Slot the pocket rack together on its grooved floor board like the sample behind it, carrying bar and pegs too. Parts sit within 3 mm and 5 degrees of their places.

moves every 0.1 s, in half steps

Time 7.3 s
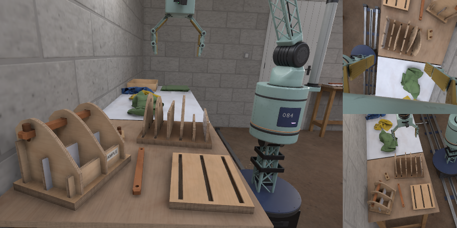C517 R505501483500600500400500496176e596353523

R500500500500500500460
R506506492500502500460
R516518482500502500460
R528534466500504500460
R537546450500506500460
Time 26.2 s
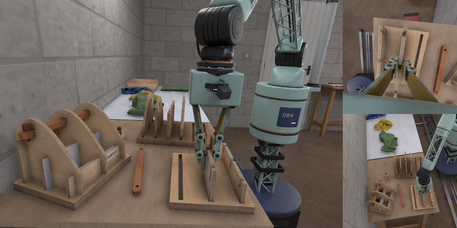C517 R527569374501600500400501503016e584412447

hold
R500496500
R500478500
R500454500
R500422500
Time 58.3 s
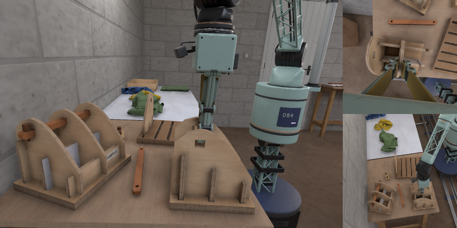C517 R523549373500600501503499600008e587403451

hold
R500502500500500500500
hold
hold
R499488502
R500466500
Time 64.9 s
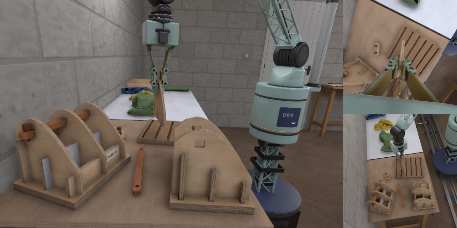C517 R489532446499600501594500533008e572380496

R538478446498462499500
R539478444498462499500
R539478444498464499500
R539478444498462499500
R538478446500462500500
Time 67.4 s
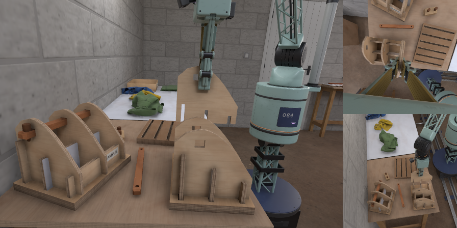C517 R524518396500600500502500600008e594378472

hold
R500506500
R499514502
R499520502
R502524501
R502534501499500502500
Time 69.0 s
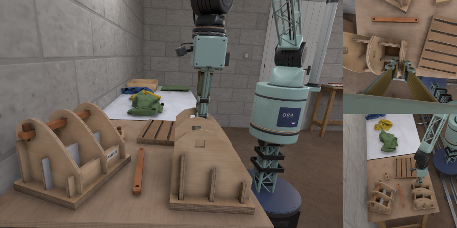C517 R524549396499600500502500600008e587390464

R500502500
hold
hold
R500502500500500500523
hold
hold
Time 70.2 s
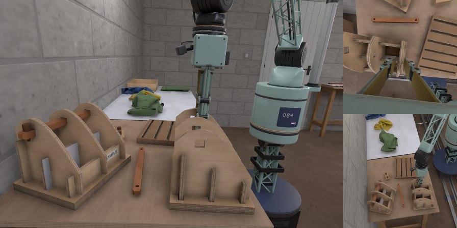C517 R524546396499600500502500600032e587389465

R500418500
R496404502501496498500
R492400504501490498500
R480428507500482500500
R472468511502472501500
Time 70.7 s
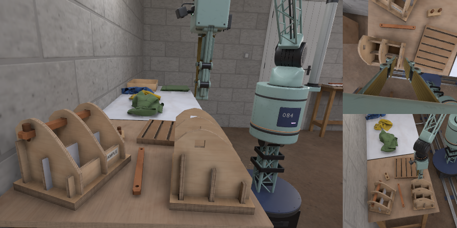C517 R522523397499600499495501600032e592379472

R463502513502464501500
R463514513500462503500
R464512515499462504500
R464512515499464504500
R463512513499464504500
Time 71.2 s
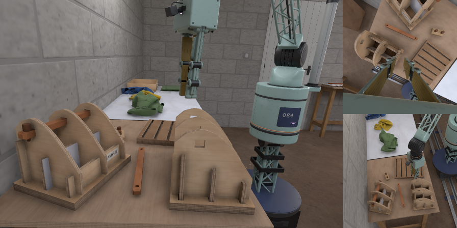C517 R512524400497600498462500592032e588381474

R463510513498464503500
R462512514498464503500
R464516515498464503500
R465520514498462503500
R463526513499462504500
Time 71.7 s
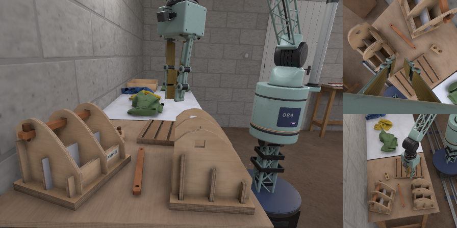C517 R502528404496600495432501573032e581385476

R462536514498464503500
R465544514498464503500
R464546515498464503500
R465550514496464502500
R463552513496464502500
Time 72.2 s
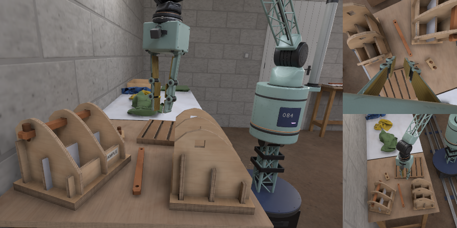C517 R492540408497600492411501546032e572392477

R462550514495464504500
R463550513495464504500
R465550517496464502500
R465552514496464502500
R465548514496464502500
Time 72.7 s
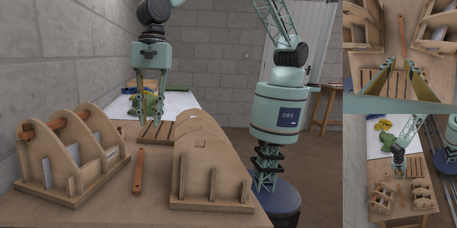C517 R482554412499599488401501512032e562403478

R469546512496468502500
R474544511498474503500
R481536506498482503500
R490530503499490502500
R495524504499496502500
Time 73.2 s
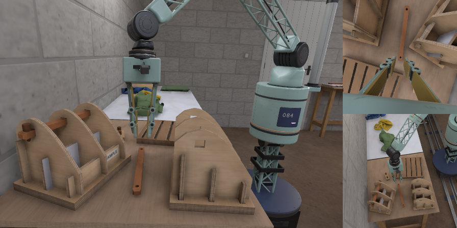C517 R476564414502599486400501491032e555412479

R499516502
R500510500
R500508500
hold
hold
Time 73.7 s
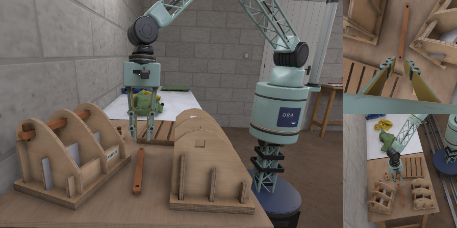C517 R476567414501599486400500490031e554413479

hold
hold
R501522498
R500544497
R500554497
R500540500
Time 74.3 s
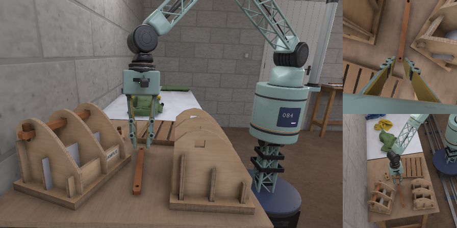C517 R476575414501599486400500490032e552418477

R500520500
hold
hold
hold
R500500500500500500468
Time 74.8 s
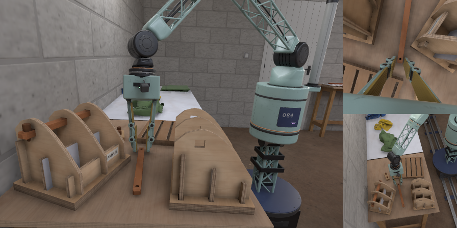C517 R476577414501599486400500490032e551419477

hold
hold
hold
hold
hold
R502498501
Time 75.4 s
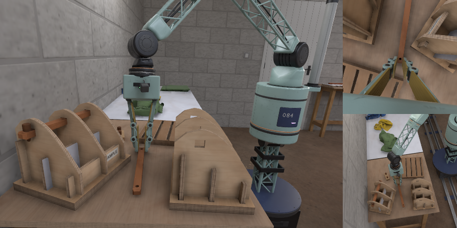C517 R476577414501599486400500490019e551419477

R501482506
R501464516
R500446540
R500440564
R501438583
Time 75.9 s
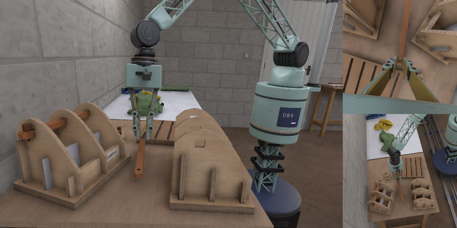C517 R476567422500599486400499490019e554409483

R503444590
R503450594
R503448594
R501448593
R503448594
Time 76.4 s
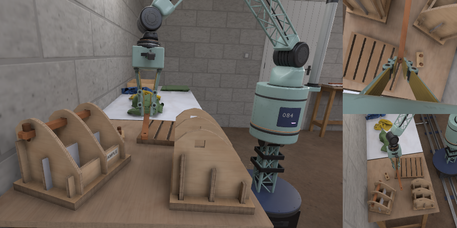C517 R477553447500599485400499490019e557393500

R507450592
R517452587502502497500
R547458567502504497500
R577470544502506497500
R597484517504508498500
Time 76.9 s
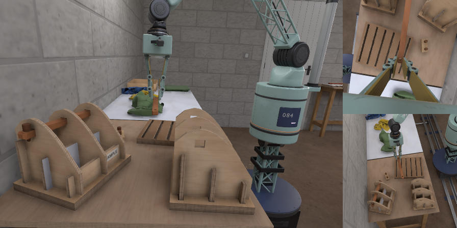C517 R486541466500599484400499493019e566377513

R604496497504508498500
R604500487504506495500
R600500487504506495500
R586500489501506496500
R569500491
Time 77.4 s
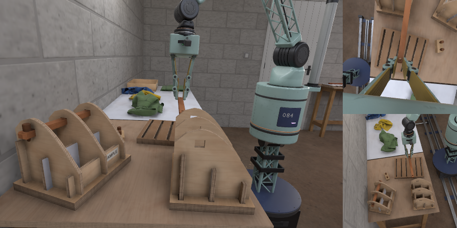C517 R512541464498599486400498501019e581366511

R549500494499502494500
R532500494
R516502489500502497500
R505502484
R500500483
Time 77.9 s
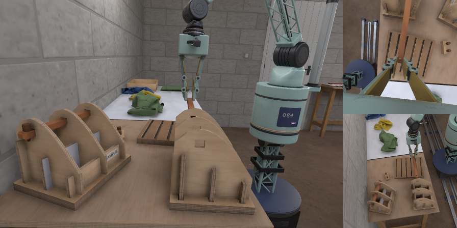C517 R520541462499599486400500503019e585364509

R500500487
R499500492
hold
R500498497
hold
